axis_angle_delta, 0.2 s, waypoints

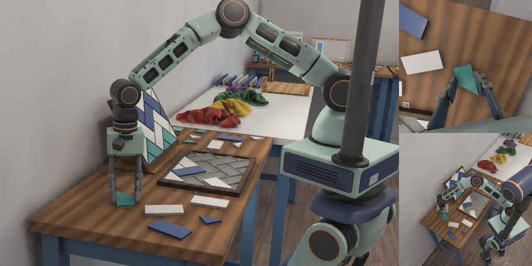R 397 457 27, 0 1 -100, 57 82 0, 47. Base. Camera -536 1175 554, 65 -70 -29, -72 -69 4

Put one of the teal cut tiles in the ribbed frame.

position: -0.1 -0.1 0.5; rotation: -0.55 0.33 -0.77 0.3; gripper: 4.1
base: 0.0 0.0 0.0
